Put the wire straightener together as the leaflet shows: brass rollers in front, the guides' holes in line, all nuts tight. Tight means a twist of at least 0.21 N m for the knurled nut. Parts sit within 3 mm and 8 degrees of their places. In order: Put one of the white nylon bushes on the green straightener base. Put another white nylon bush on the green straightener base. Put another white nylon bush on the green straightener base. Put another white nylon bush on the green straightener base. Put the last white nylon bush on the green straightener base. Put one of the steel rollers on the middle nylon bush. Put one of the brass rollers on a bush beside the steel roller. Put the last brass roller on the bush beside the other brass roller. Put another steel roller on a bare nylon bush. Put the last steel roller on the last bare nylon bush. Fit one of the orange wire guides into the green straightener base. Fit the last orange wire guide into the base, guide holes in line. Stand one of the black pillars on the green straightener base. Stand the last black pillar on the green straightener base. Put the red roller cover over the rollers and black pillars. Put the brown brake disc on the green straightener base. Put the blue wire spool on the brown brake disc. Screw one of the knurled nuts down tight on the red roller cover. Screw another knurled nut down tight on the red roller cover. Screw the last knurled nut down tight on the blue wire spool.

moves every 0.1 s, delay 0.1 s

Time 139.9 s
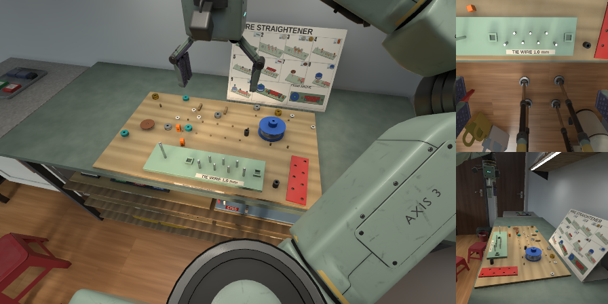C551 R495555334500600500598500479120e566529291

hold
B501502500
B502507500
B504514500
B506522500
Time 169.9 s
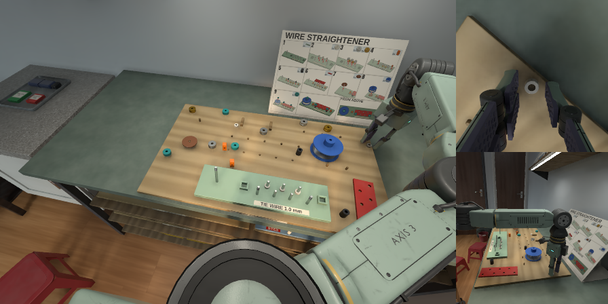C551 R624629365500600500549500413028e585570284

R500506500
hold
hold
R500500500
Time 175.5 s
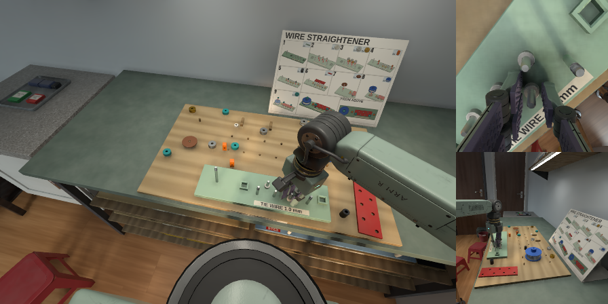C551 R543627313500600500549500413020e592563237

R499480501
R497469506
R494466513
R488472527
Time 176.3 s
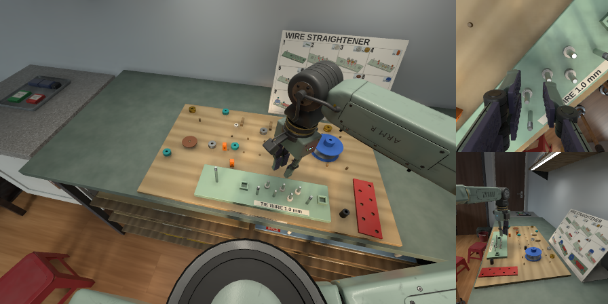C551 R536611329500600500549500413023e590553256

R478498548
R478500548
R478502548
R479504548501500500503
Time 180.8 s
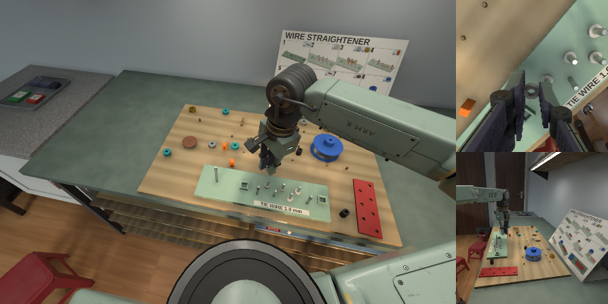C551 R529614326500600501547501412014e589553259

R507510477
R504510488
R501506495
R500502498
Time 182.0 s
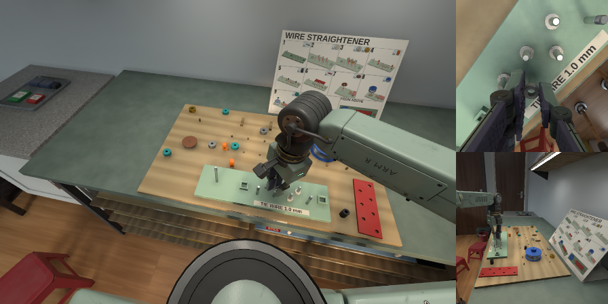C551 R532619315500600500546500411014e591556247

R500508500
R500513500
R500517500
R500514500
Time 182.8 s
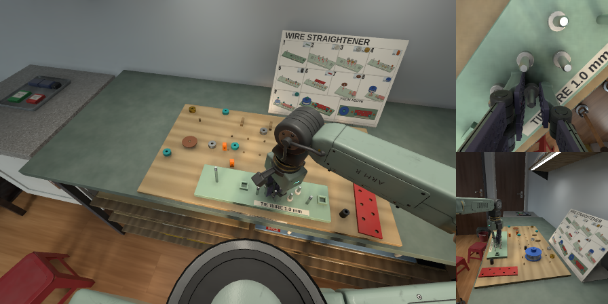C551 R532627315500600500546500411014e592560248

R500501500500500500510
R500501500500500500506
hold
hold
hold
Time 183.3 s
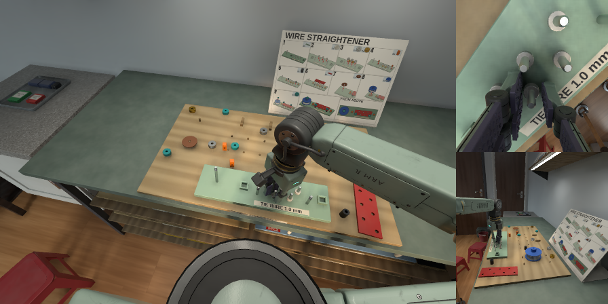C551 R532627315500600500546500411020e592560248

hold
R500491500
R500480501
R498469503
R493464507500500500504
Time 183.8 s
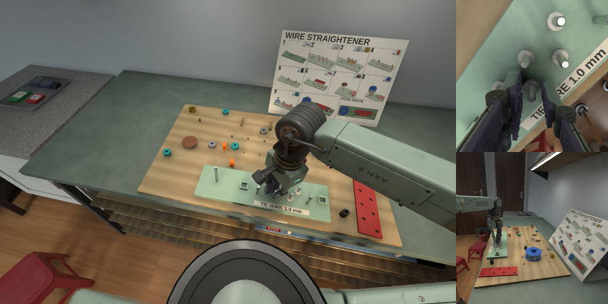C551 R532623316500600500546500411020e591558247

R483468518500502500500
R475475528499504500508
R469483534499506500500
R466489536500508500505
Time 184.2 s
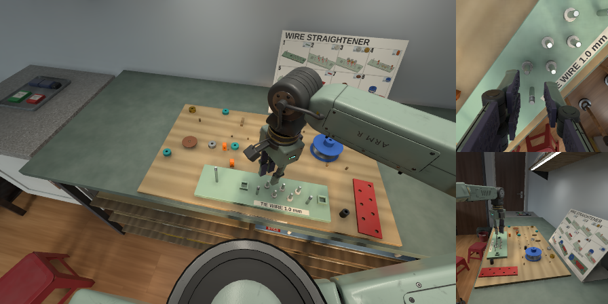C551 R526610323500600500543500410027e589550258

R466494537501509500500e483495553
R465497538501509501505e482506554
R465502538500509501500e479505551
R465505537500510500504e475500547
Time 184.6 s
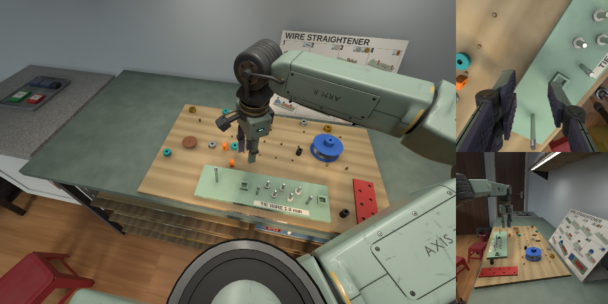C551 R512607338500600500532500405036e581547281

R466507536501510500500
R466511537501510500500
R469517535501510500500
R471522533501510500500
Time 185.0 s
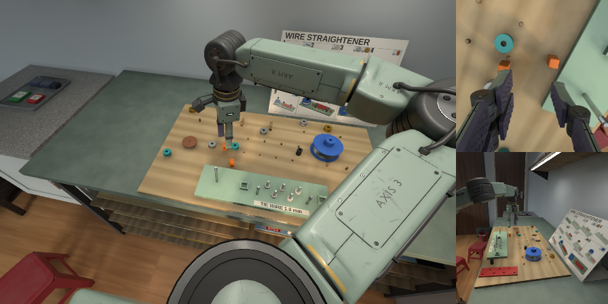C551 R497610354500600499518499402040e569547300

R477525526502509500500
R484526517501508500500
R491523509501507501500
R497517504501505501500
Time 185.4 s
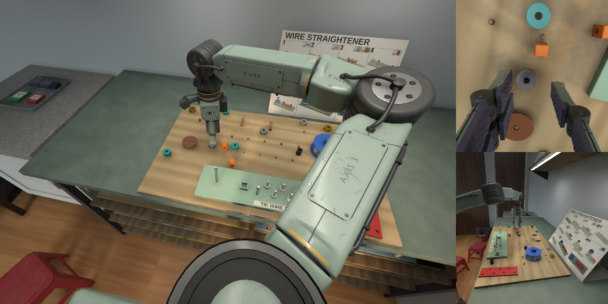C551 R486620365501600499504499400040e559551313

R500509501
R500503500501501500500
hold
hold
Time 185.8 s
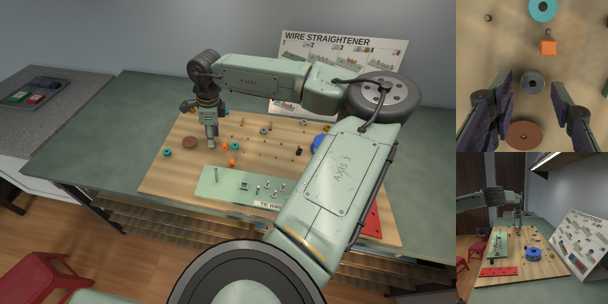C551 R485624366500600500499500400040e558553314

hold
hold
R500503500
R500506500
R500511500
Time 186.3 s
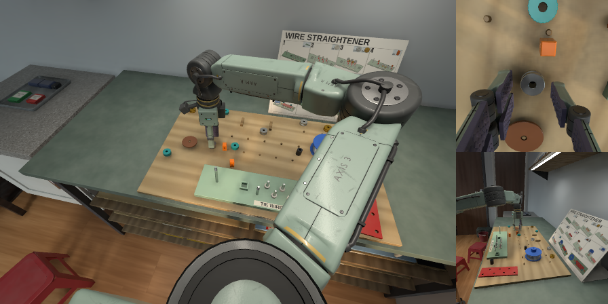C551 R486625366500600500499500400040e559553314

R500514500
R500511500
R500507500500500500483
hold
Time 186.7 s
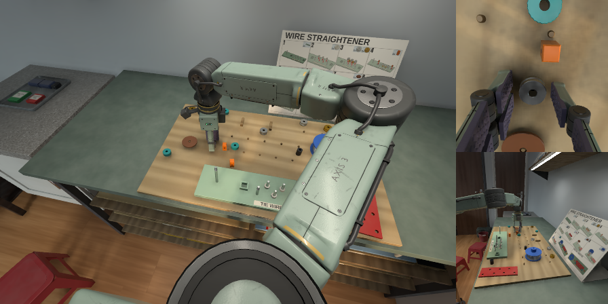C551 R486630366500600500499500400040e559556314

R500502500
hold
hold
hold
R500491499
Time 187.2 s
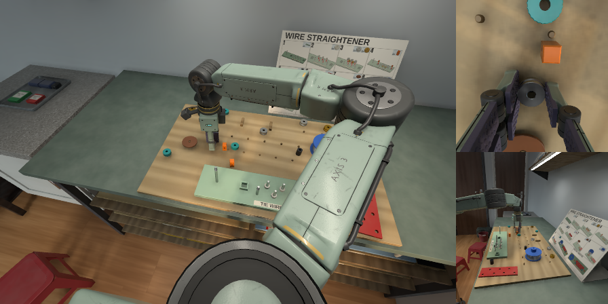C551 R486630366500600500499500400026e559556314

R502481498
R510473491
R520471483
R529475476
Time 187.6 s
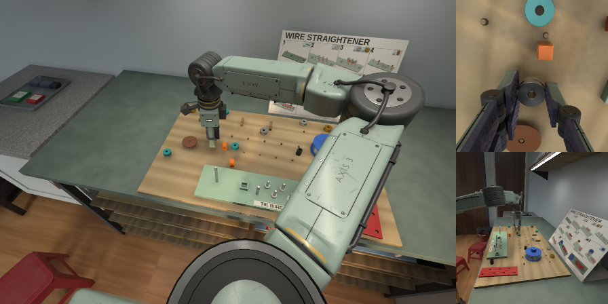C551 R487624364500600500499500400026e560552312

R535480471499501500500
R538486468
R539490467
R540493466
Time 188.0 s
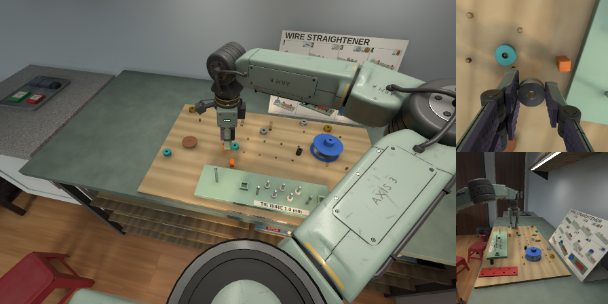C551 R501615353500600501498501400026e572547297

R540495466499501500500
R540498466
R539500467
R539501467499501500500
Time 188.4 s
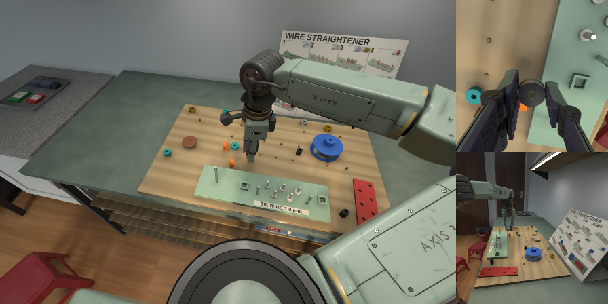C551 R518613339500600501497501400026e583547276

R538503467
R534506471
R527509477
R519511485
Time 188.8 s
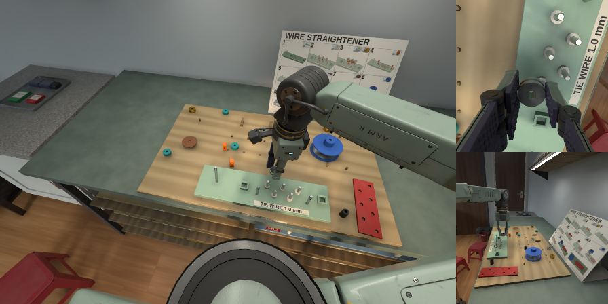C551 R533614325499600501496501400026e589551254

R510510491
R504506497500501499500
hold
R500500500500500500500
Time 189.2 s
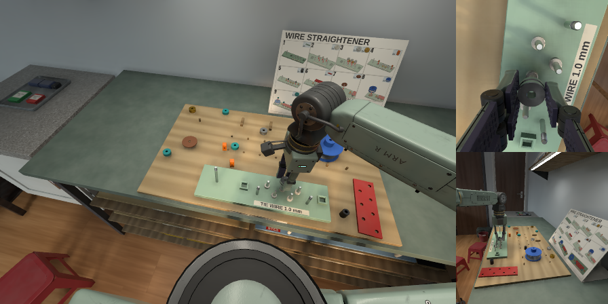C551 R539618321500600500496500400026e590553246

hold
hold
R500501500
R500503500
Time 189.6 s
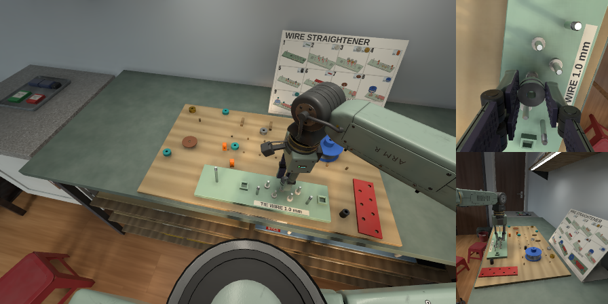C551 R539618321500600500496500400026e590553246

R500505499
R500505499
R500505500
R500506500
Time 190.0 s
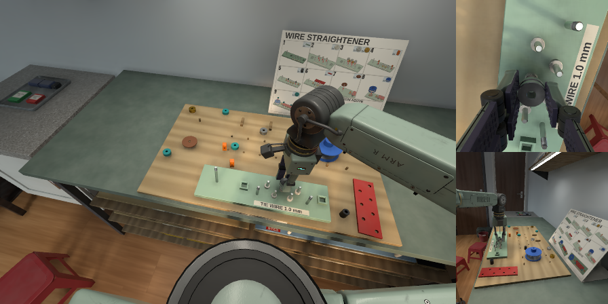C551 R539620320500600500496500400026e591554246

R500510500
R500512500
R500510500
R500506500
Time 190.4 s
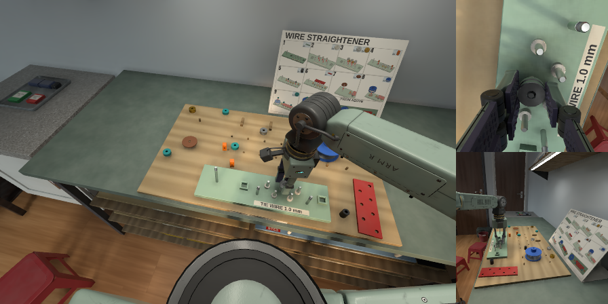C551 R539623320500600500496500400026e591556247

hold
R500501500
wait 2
R500501500500500500510
R500501500500500500506
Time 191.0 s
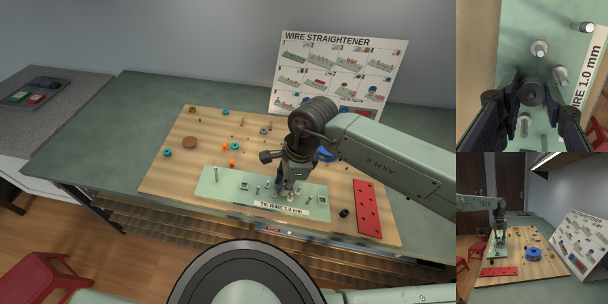C551 R539625320500600500496500400026e591557247

hold
hold
hold
hold
R500489500
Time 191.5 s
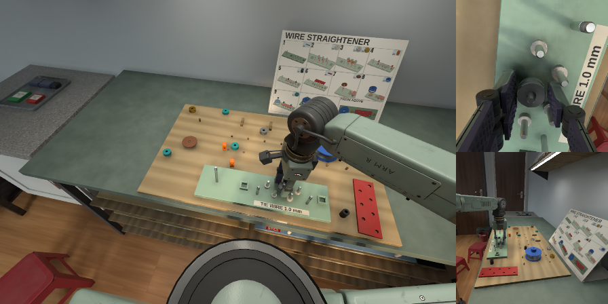C551 R539625320500600500496500400033e591557247

R498480502
R491477511500502500500
R482479522500504500503
R474485532499505500500
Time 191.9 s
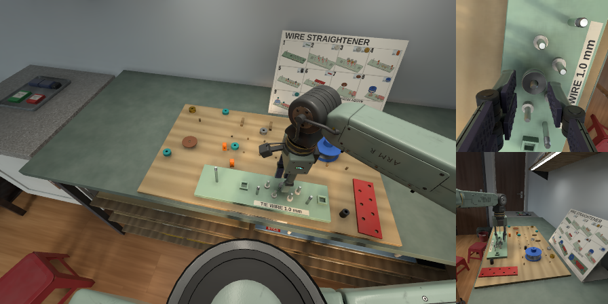C551 R537619322500600500495500400033e590553249

R468491539500506500500
R466496542500507500500
R466497542500507500500
R466497543501507500500
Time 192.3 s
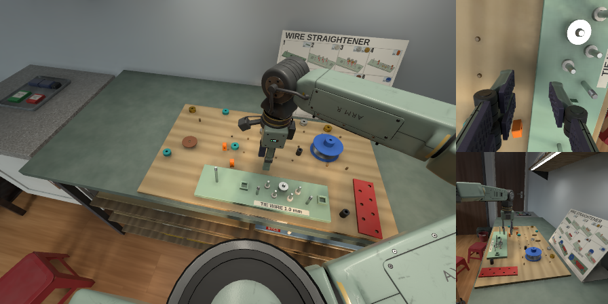C551 R525614338500600499486500401036e585548271

R466499542501508500500
R466500542501508500503
R466500542501509500500
R466501542501509500500
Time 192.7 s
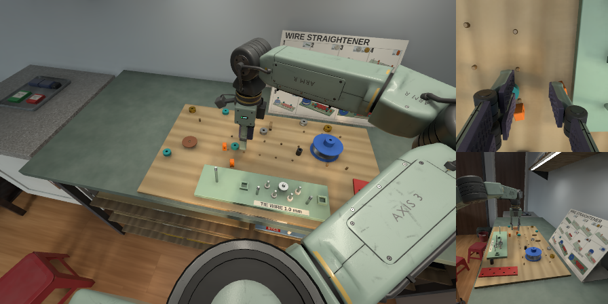C551 R510613356500600499475499403037e574546293

R466501542501509500500
R466502542501509501500
R467503543502509500500
R466504544502509500500
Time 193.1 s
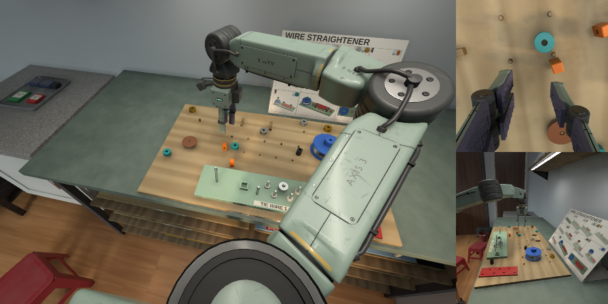C551 R496613374500600499462499407039e560548310

R466505542501509500500
R467506542501508500500
R466507543501508500500
R467509542501508500500
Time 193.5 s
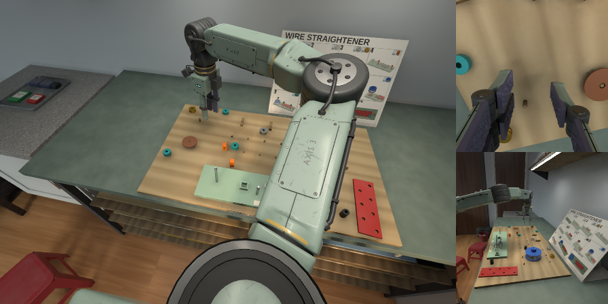C551 R481615392500600499451499413039e540552325

R469511540501507500500
R473513536502506500500
R478515530502506500500
R486515520502506500500
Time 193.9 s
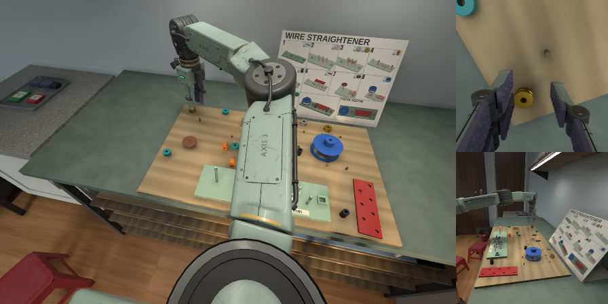C551 R467619408500600499442499419039e517559334

R493513511501505500500
R499509505
hold
hold
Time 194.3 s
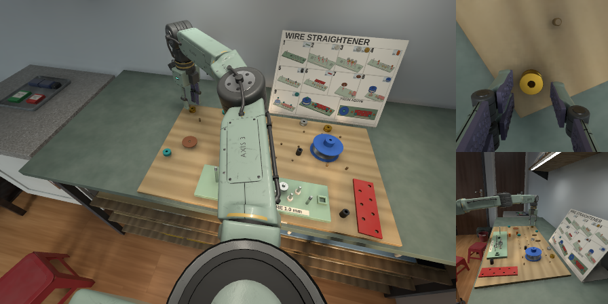C551 R463624414500600499436499423039e507563335

hold
R500503500
R499507500
R499512500
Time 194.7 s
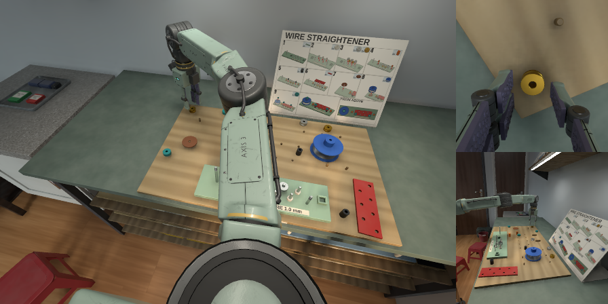C551 R463625414500600500437500423039e508563336

R499514500
R500511500
R500506500501500500484
R500503500
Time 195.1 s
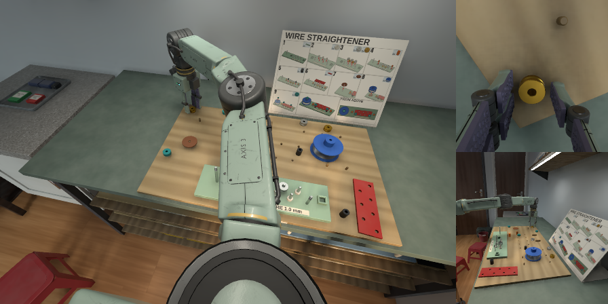C551 R463630414500600500437499423039e508566336

R500502500
hold
hold
hold
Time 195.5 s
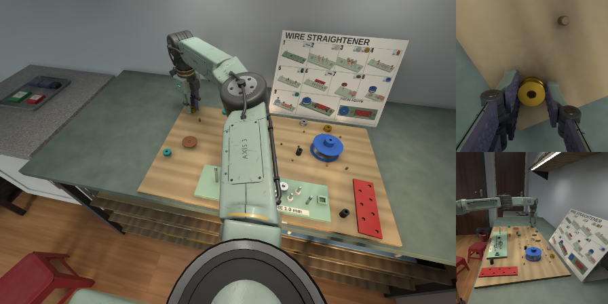C551 R463630414500600501437500423027e509566336

R501490499
R503480496
R512474485500501500500
R522476473
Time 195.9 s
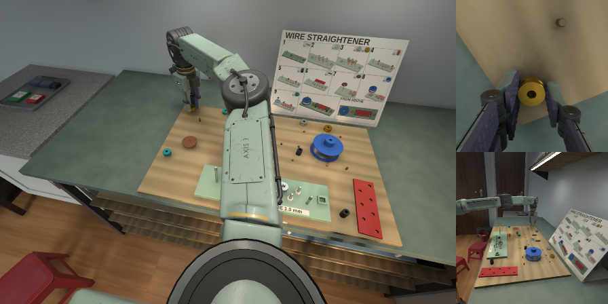C551 R463626413500600501436500423026e510564335

R530479464499502500500
R533484459
R534488456499502500500
R536490454499503500500
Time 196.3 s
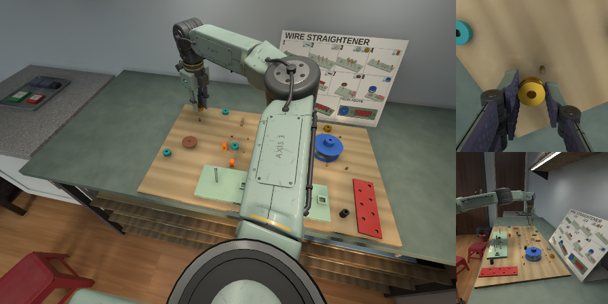C551 R474618400500600501435501424026e532554329

R535492456498503500500
R535494456498503500500
R536496454498503500500e544495466
R536496455499503500500e544503464
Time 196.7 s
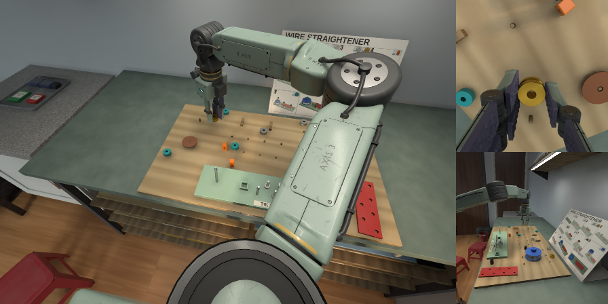C551 R489614381500600501432501427026e553547316

R537497455499503500500e541503461
R536497455499503500500
R535497455499503500500
R536499454498504500500
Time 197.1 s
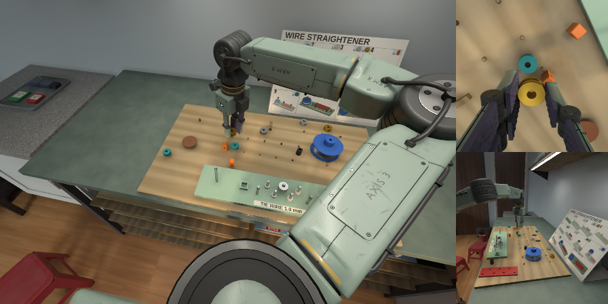C551 R504613362500600501429501430026e570547299

R536500455498504500500
R537500455499503500500
R536501455499503500500
R536502455499503500500
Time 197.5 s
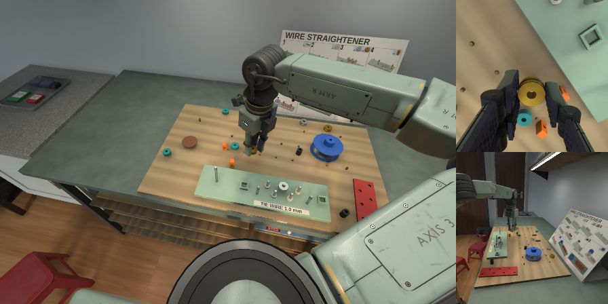C551 R520612343500600501425501434026e582546277

R536503455499503500500
R535504456
R530506461499502500500
R526508468499502500500
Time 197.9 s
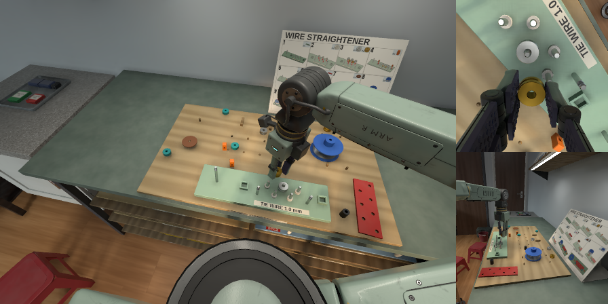C551 R534614324500600501423500437026e589548251

R518509478499502500500
R510509488
R504506495500501500500
hold
